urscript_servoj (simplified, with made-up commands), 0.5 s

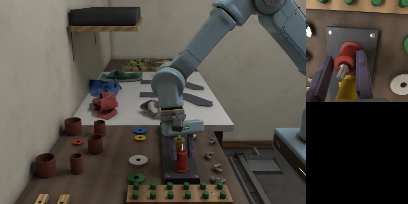R joints -15 41 0 96 14 53 55, 568 207 62, -9 33 -94, 97 26 0, 35. Torso joints 466. Base. Camera 635 910 444, -1 -95 -32, -100 1 0
servoj([-0.2682, 0.7226, -0.0030, 1.6805, 0.2529, 0.9328, 0.9656])
rq_move(131)
set_torso([0.466])
set_base([0.000, 0.000, 0.0000])

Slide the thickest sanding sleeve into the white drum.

servoj([-0.2801, 0.6616, -0.0270, 1.6411, 0.2000, 1.0405, 0.9931])
